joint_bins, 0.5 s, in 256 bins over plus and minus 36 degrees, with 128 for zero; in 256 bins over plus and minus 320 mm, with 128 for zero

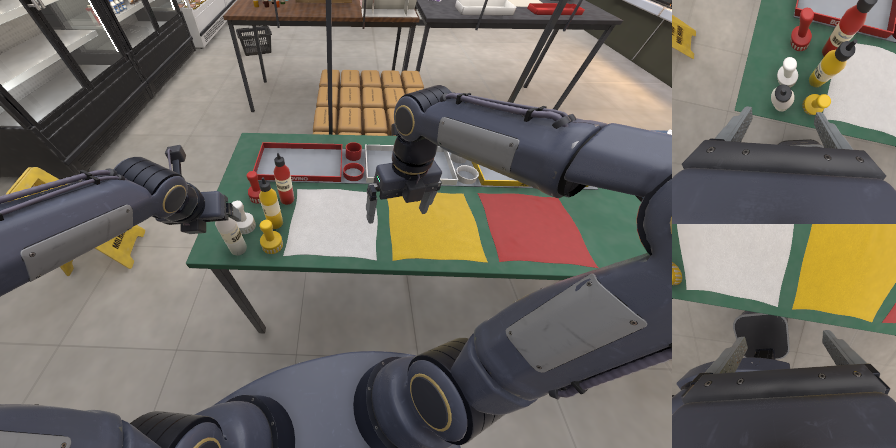R joints -9 5 1 104 -20 76 16, 383 -228 210, 0 0 -100, 0 -100 0, 110. L joints -17 8 0 113 -36 40 30, 469 162 191, 48 -5 -88, -12 -99 0, 90. Torso joints 443. Base. Head -13 52. Camera 45 -17 650, 60 -14 -79, -22 -98 0

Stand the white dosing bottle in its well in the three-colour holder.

128 128 128 128 128 128 128 255 134 164 116 125 109 92 143 207 128 128 128 128 128 128
